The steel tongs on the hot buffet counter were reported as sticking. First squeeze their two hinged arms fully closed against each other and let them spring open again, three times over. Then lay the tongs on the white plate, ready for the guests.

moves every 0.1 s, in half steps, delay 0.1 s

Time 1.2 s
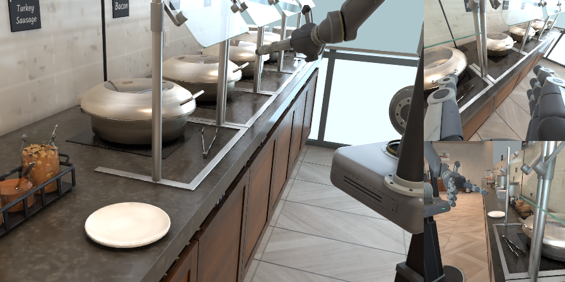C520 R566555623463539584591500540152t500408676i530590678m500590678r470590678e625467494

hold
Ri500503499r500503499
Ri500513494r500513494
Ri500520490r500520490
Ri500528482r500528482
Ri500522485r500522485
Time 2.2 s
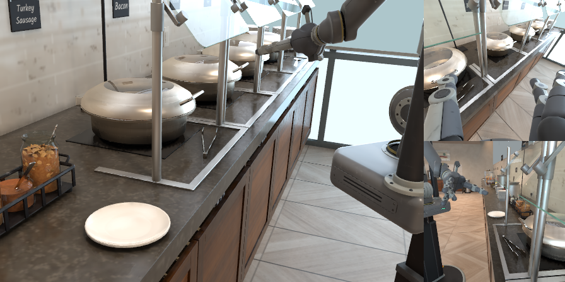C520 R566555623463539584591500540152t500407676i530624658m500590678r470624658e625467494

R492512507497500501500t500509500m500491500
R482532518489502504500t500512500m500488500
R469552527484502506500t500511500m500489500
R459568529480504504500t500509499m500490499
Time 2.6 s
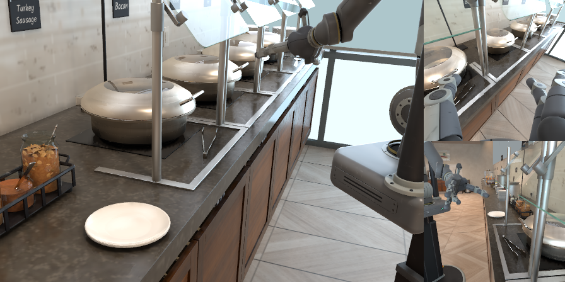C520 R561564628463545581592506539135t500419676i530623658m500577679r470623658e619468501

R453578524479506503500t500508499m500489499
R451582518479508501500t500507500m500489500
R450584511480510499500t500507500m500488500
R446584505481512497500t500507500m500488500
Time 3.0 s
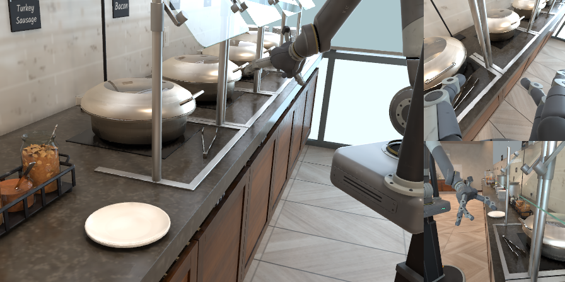C520 R551580631467557576594512532116t500426676i530623658m500566678r470623658e605472516

R444582501482512496500t500507500m500488500
R441580498483512494500t500508500m500488500
R443576494483514494500t500508499m500488500
R444566491487514494500t500509500m500488500
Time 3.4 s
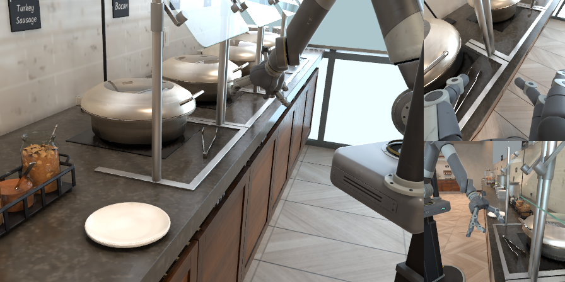C520 R539599631477568570597512521094t500434676i530623658m500551678r470623658e584480521

R447560490489512495500t500510500m500488500
R450556489490512493500t500510500m500495500
R451552491492512494500t500510500m500495500
R444548488494512495500t500509500e386596438
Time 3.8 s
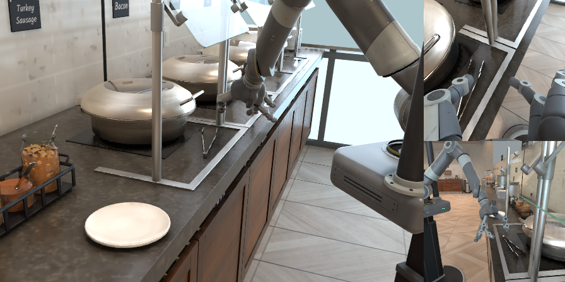C520 R525613628487574566599509509072t500446676i530623658m500541678r470623658e557496511

R442550487493512492500t500511500e399602442
R440550486493514492500t500506500m500499500e417604451
R438550485495514493500i500500499m500492499r500500499e430604457
R438546485495512493500t500502500i500501499m500499500r500501499e442604463
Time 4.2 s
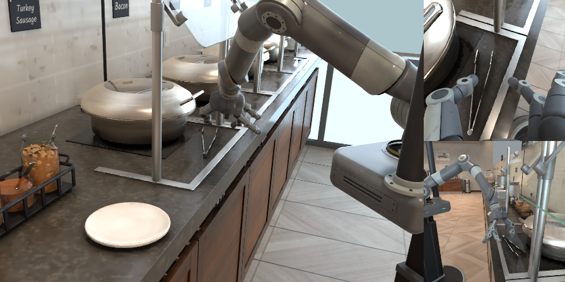C520 R514623625497578563600504500063t500453676i530623659m500539678r470623659e538519499

R447538485496510494500t500505500m500501500e458588473
R461530490498508495500e473566482
R478516496499504497500t500503499m500496499
Rt500503500i500503497m500501500r500503497
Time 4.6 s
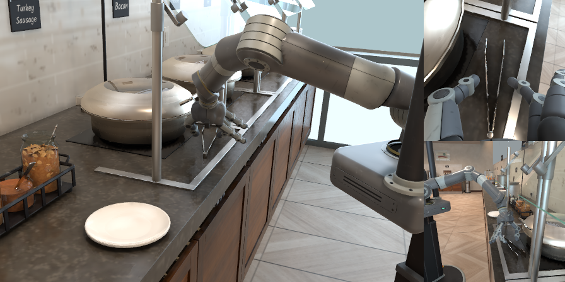C520 R505630622504579561600500493058t500457676i530622659m500538678r470622659e531534495

R500498500500500500500i500503497r500503497
Rt500501500
Ri500504496r500504496
Rt500501500i500503497m500499500r500503497
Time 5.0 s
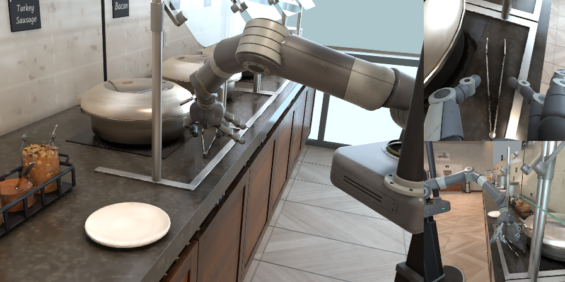C520 R504629622505579561600500493057t500458676i530622660m500539678r470622659e531534495

R501502503t500503499i500502498m500495499r500502498
R502506505t500501500i500503497m500499500r500503497
R502508505t500501500i500505496r500505496
R504508506
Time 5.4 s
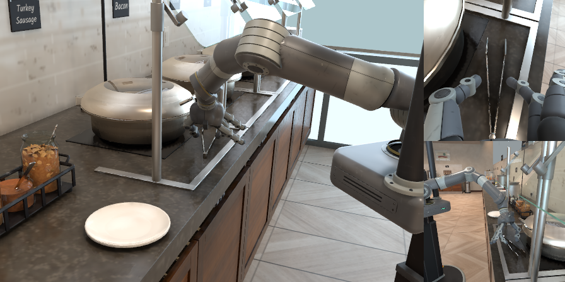C520 R505631623504579561600500493054t500460676i530622660m500537678r470622660e531535496

R504508506i500504497r500504497
R502508505i500501499r500501499
R500508504
R500508504i500499501r500499501
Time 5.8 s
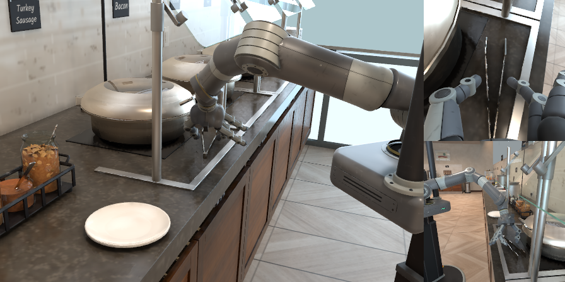C520 R505632624505579561600500493055t500460676i530624657m500538678r470624657e531536497

R502508505i500501499r500501499
R501510503
R499510502i500501499r500501499
R500510500
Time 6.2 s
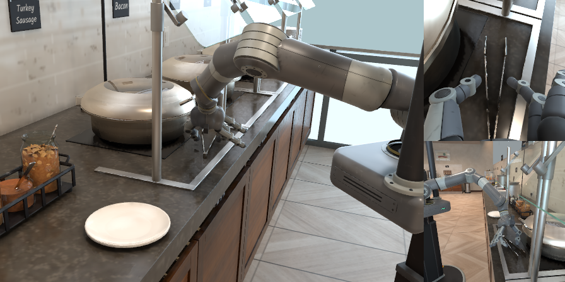C520 R505634625504579561600500493055t500460676i530623658m500538678r470624658e530538498

R502510501
R502510501i500502498r500502498
R500510500
R500510500
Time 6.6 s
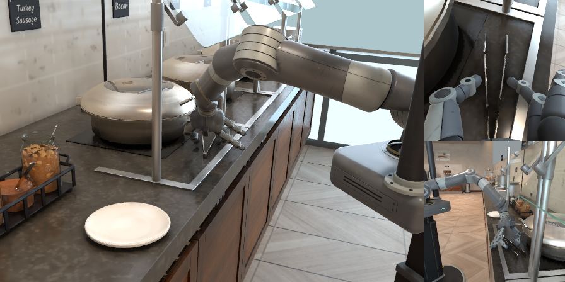C520 R505637625504579561600500493054t500460676i530623659m500538678r470623659e530539499

R502510501
R502514501
R500500500r500502498
hold
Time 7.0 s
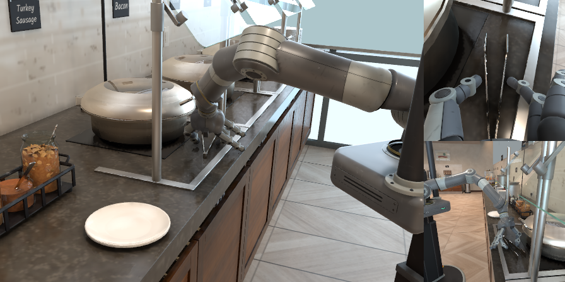C520 R505637625504579561600500493054t500460676i530623659m500538678r470623659e530539499

Rr500503497
hold
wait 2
R502500501t500506500i500502498m500494500r500502498
Rt500512500m500488500
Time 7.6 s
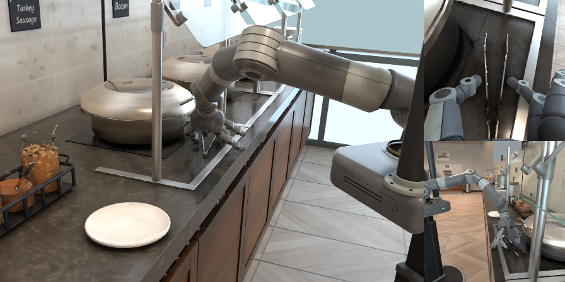C520 R505637625504579561600500493053t500460676i530623659m500537678r470622659e530539499

hold
R502500501t500512500m500488500
Rt500512500m500497500
Rt500503499i500502498m500494498
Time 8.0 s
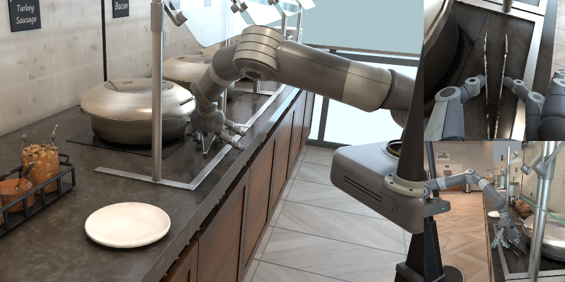C520 R505637625504579561600500493030t500473676i530622659m500527678r470621660e530539499

Rt500509496i500499501m500484494r500499500
Rt500514493i500495504m500472488r500496504
Rt500516493i500492506m500474489r500493506
Rt500517494i500491507m500480492r500492506
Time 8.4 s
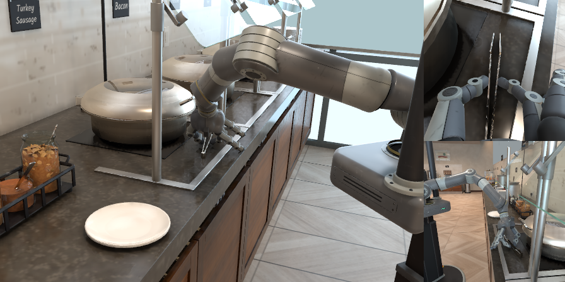C520 R505637625505579561600499493009t500479673i530617664m500512673r470619662e530539499

Rt500515495i500492506m500486495r500492506
Ri500492505m500485495r500492506
Rt500506498i500498501m500491497r500497502
Rt500498500i500504497m500498498r500502499
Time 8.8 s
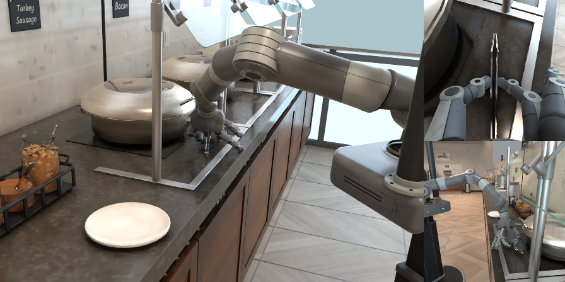C520 R505637625505579561600499493009t500482673i530608670m500514675r470616664e530539499

Rt500496500m500499498
Rt500495500m500501498r500501500
Rt500495500m500502499
Rt500491501i500504497m500509501r500502499
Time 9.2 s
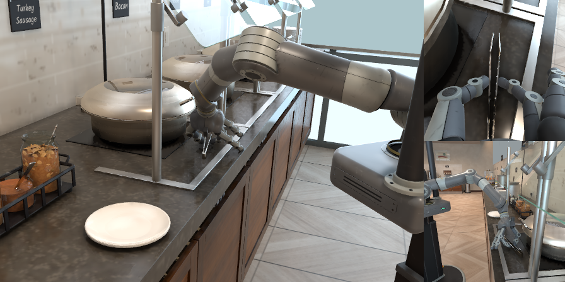C520 R505637625505579561600499493019t500475673i530613666m500518674r470618663e530539499

Rt500489501i500507494m500513502r500500499
Rt500488502i500509493m500515503r500501499
Rt500490502i500507494m500512503r500505495
Rt500496502i500505496m500506502r500507494
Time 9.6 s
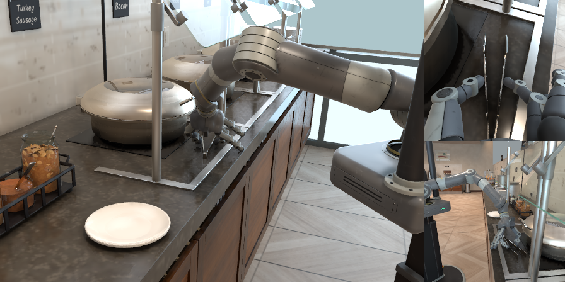C520 R505637625505579561600499493049t500462675i530623659m500535678r470621660e530539499

Rt500501501i500502498m500500501r500508493
Ri500503497m500497500r500504497
Rt500503500r500501500
Rt500503500i500503497r500498502
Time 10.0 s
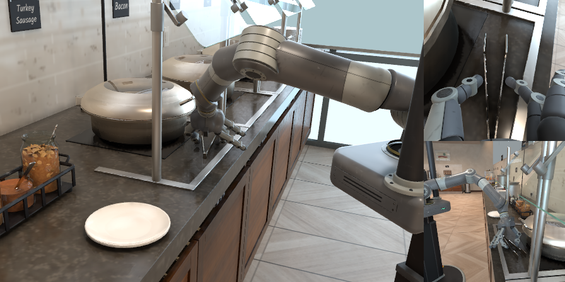C520 R505637625504579561600500493046t500464676i530622660m500533678r470625656e530539499

Ri500504496
Rt500509500i500503497m500491500
Rt500513500m500488500
Rt500513500m500487500
Rt500501499m500498499
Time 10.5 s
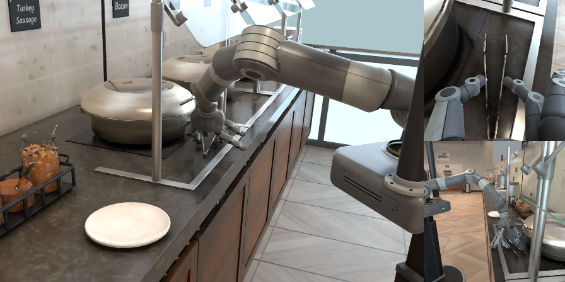C520 R505637625504579561600500493030t500472677i530621660m500525679r470625657e530538499

Rt500506497i500502498m500489495r500498502
Rt500512494i500498501m500479490r500494505
Rt500518493i500495504m500472488r500491508
Rt500514495i500493505m500483493r500492507
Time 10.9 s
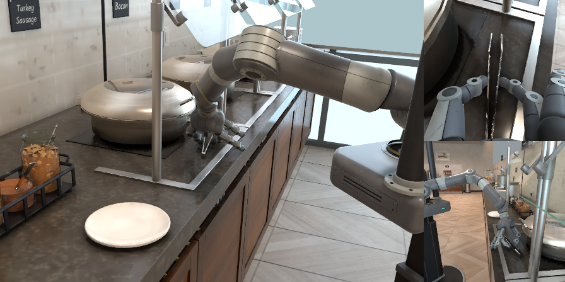C520 R505637625504579561600500493009t500479673i530616665m500512673r470621660e530539499

Rt500511497i500494504m500492498r500492506
Rt500512497m500489497r500492506
Rt500513496i500500499m500485495r500491507
Ri500503498m500481492
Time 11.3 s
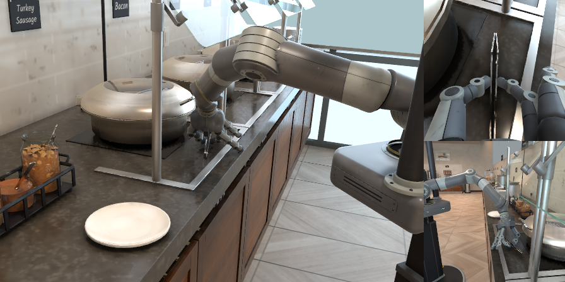C520 R506636625505579561600499493008t500482673i530604673m500514675r470614666e530539499

Rt500514495m500478490r500494504
R500500500500500500500i500504497m500477490
Rt500515494m500478490
Rm500477490r500494504
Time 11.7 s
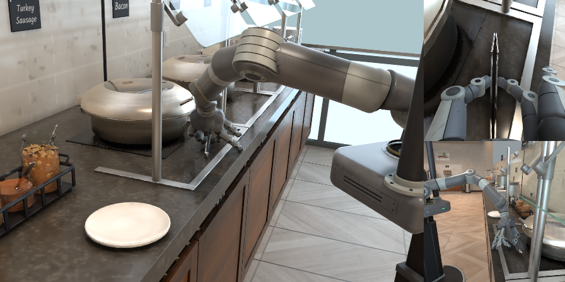C520 R505636625506579560600497493008t500482674i530603673m500513676r470611668e530540499

Rt500516494r500493504
Rt500514495m500479491r500495503
Rt500506498i500503498m500490496r500498501
Rt500499500i500501500m500500499r500501500
Rt500498500m500501500
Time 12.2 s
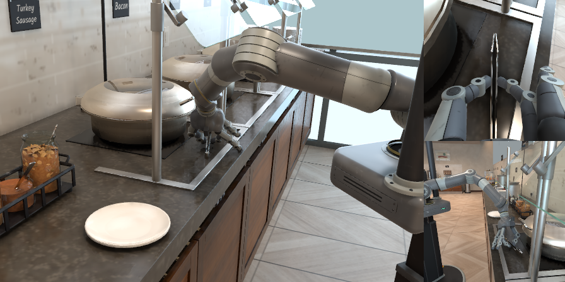C520 R506636625506579560600497493009t500482674i530601674m500514676r470611668e530539499

Rt500497500m500502500
Rt500496499m500502499
Rt500490500i500509494m500510500r500502498
Rt500485500i500513492m500515500r500503498
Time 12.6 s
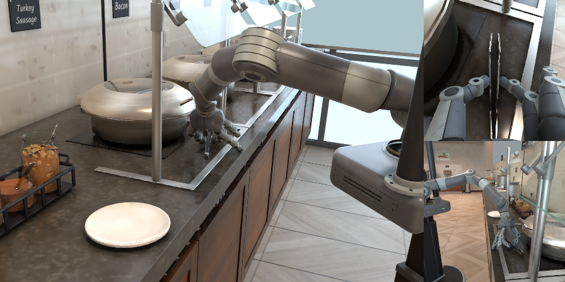C520 R505636625506579560600497493024t500475675i530603673m500522677r470612668e530539499

Rt500485500m500515500r500511491
Rt500487501i500510492m500511500r500512490
Rt500497501m500503501r500511490
Rt500502501m500498501r500505495
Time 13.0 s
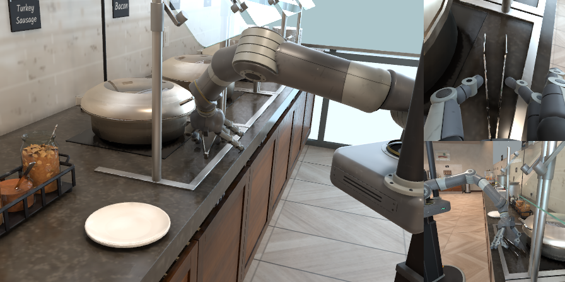C520 R506637625506579561600498493052t500461675i530614666m500536677r470622659e530539499

Rt500505500r500502499
Ri500507495m500497500
hold
Ri500511490m500498500
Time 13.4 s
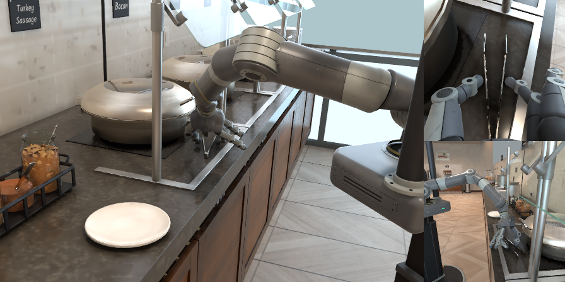C520 R505636625506579561600498493046t500464676i530614666m500534678r470625656e530539499

Rt500509500i500509492m500490500
Rt500512500m500488500
Rt500512500m500488500
Rt500501500m500497499
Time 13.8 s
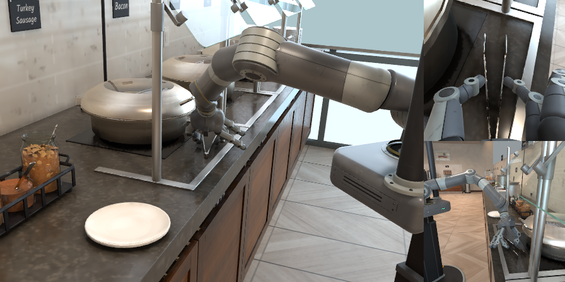C520 R505636625506579561600498493029t500472676i530620661m500525679r470625657e530539499

Rt500505497i500502498m500488495r500496504
Rt500512495i500498502m500478490r500493506
Rt500517493i500494505m500473488r500493506
Rt500515494i500493506m500481492r500492506
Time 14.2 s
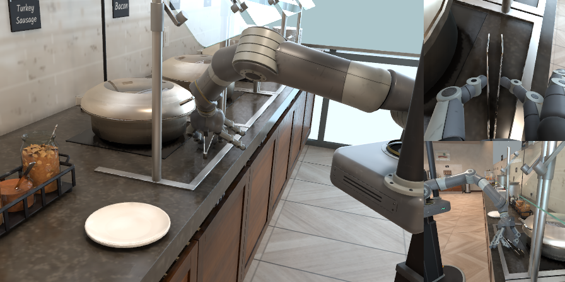C520 R505637625506579561600498493013t500477674i530619662m500514674r470621661e530539499

Rt500516495i500492506m500484495r500492506
Ri500494505r500492506
Ri500495503m500483493r500492505
Rt500515495m500479491r500492505
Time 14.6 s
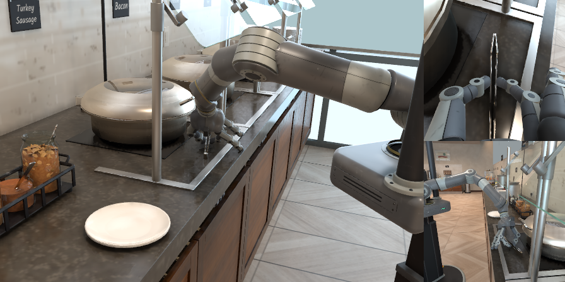C520 R506636625506579561600498493008t500482673i530611668m500513676r470614666e530539499

Rt500513495m500479491r500494504
Rt500506498i500504498m500490497r500499501
Rt500499500i500507496m500500499r500501499
Rt500498500m500502500r500502499
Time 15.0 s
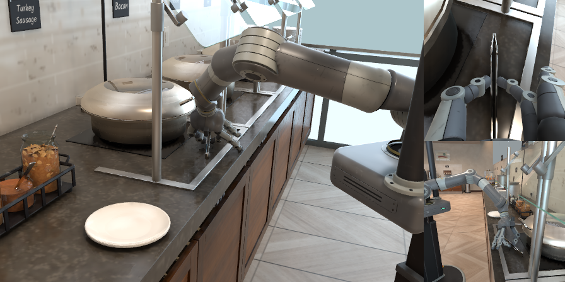C520 R505636625506579560600498493009t500481674i530607671m500514676r470612667e530539499

Rt500497499m500503499
Rt500496499m500503499
Rt500489500i500507495m500511500r500503497
Rt500485501i500511492m500514500r500508494
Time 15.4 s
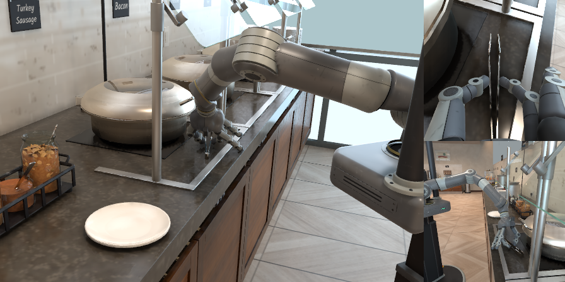C520 R505636625506579560600498493021t500476674i530608670m500521677r470614666e530539499

Rt500485502i500509494m500514501r500510492
Rt500488501i500506495m500510500r500510492
Rt500498501i500506495m500502501r500504496
Rt500503501i500508493m500498501
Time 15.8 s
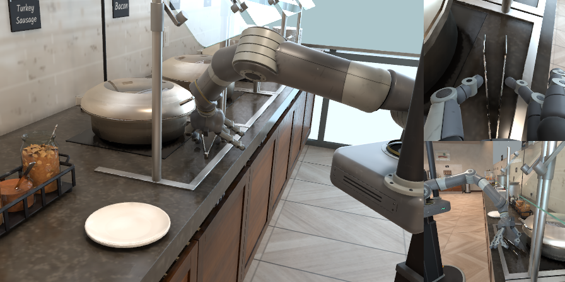C520 R505636625506579561600498493052t500461675i530617663m500536677r470624658e530539499

Rt500505500r500501499
Rr500505496
Rr500505496
Rm500498500r500503497
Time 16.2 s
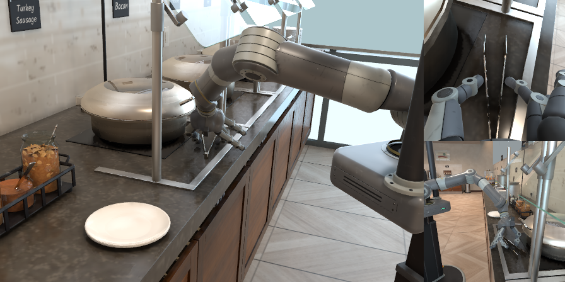C520 R505636625506579561600498493045t500465676i530624657m500533678r470625657e530539499

R500500500t500509500m500490500
R499500497501500503500t500502500i500499501m500496499r500499500
R497500496i500501500m500499500r500502498
Rt500501500m500497499
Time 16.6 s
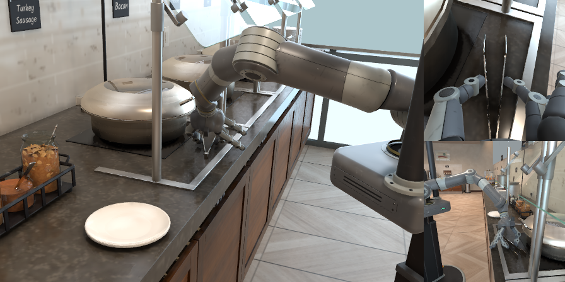C520 R505637625505579561600500493038t500468676i530624657m500529678r470621661e530539498

Rt500504499i500497502m500492498r500502498
R500500500t500507498i500493506m500487497r500497502
Rt500507498i500491508m500489497r500493506
Rt500507499i500492506r500493506
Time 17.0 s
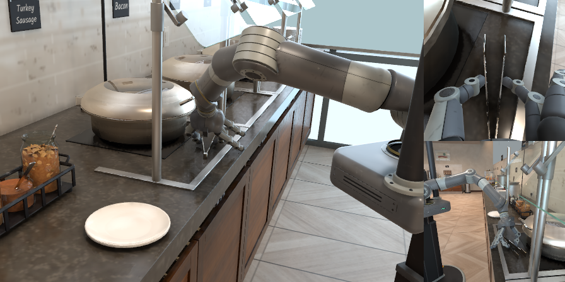C520 R505637625505579561600499493027t500471675i530616664m500522677r470617664e530539498

R500500500t500506499i500494504m500495499r500493505
Rt500506499i500495504r500493505
Ri500493504m500495499
Rt500505499i500493504m500494499r500495503
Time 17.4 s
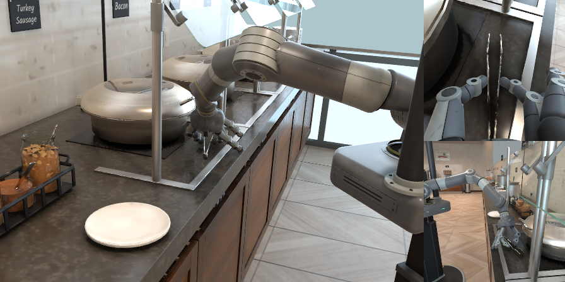C520 R505636625506579561600498493022t500475675i530609669m500520676r470612667e530539498

R498498499i500495503
R500488500t500504499i500494503m500494499
R501484498i500494503
R504482497t500502500i500496502m500497499r500502499
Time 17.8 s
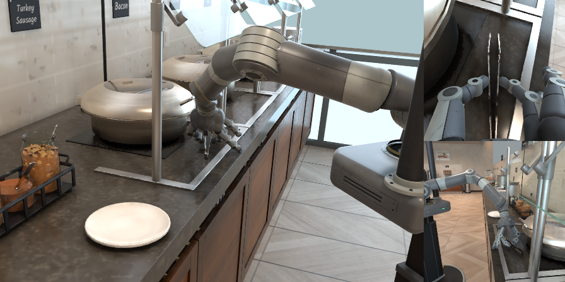C520 R505635624505579561600499493018t500476674i530603673m500518677r470605672e530537497

R505482494t500500501m500500501r500507495
R508482493i500504498r500510493
R506486496499500502500i500507496m500501500r500510493
R503494499t500501500i500510494r500511492
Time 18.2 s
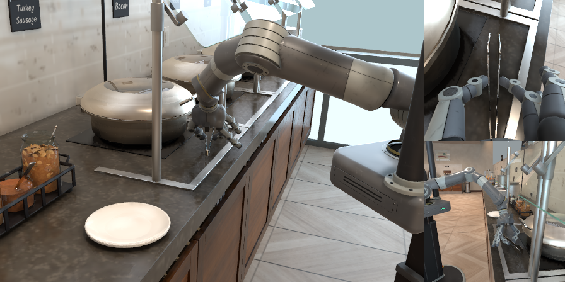C520 R506631623504579561600500493023t500474676i530603673m500521678r470608671e531534496

Ri500510493r500511492
Rt500501500i500510493m500499500r500509493
Ri500508494r500507494
R503496490500496500500i500507495r500505495
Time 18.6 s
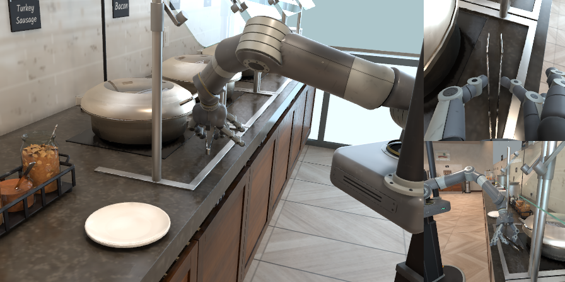C520 R507631623504579561600500493025t500474676i530613666m500523678r470617664e531534496

R505494476500488500500i500505496
R506490461500480500500t500501499i500504497r500506495
R509488451500476500500i500503498
R512486439500472500500i500503498
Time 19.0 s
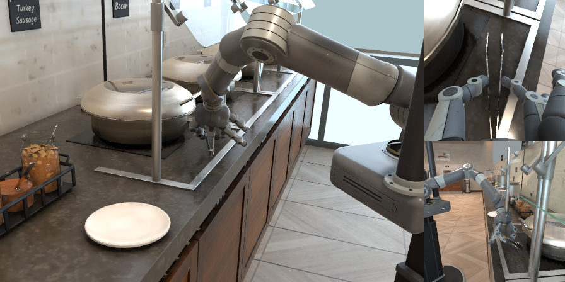C520 R508629615496579561600500507027t500473676i530620661m500523679r470619662e536521494

R513486428498468499500r500504496
R513486419498466499500t500502500m500496499
R513486415498466499500t500503499i500498502m500495498r500501499
R509486409498466499500i500496503r500501499
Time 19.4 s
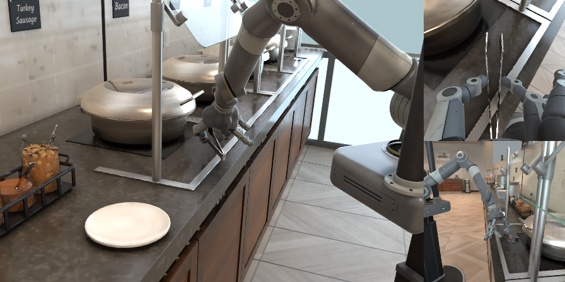C520 R510626600483580558596499529027t500473676i530622660m500523679r470619662e552499496

R508486406498464499500
R507488403498464499500i500499501
R504488402498466499500t500504499i500496503m500495499r500502499
R500490400497466501500i500495504r500501499
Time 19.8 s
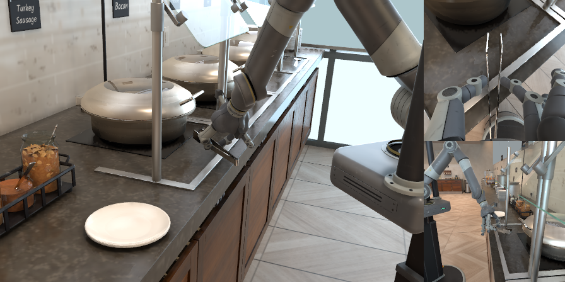C520 R512623579468580551584499554025t500474676i530619662m500522678r470617664e569485500

R496490398497466501500i500496503r500499500e553466501
R494490399498466499500t500502500i500497502m500497499r500498502
R488494396498466499500m500498499r500496503
R485494399498466499500t500501500
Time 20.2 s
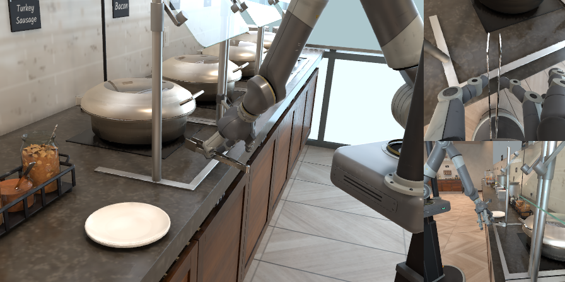C520 R510621552454580539564499577023t500474676i530613666m500521678r470616664e579478499

R481494402498466499500i500502498m500499500r500500499
R475496401498468499500t500501500i500504497r500502498
R469498400498468499500i500505496r500504496
R462498404497468501500i500505496m500498499r500505497
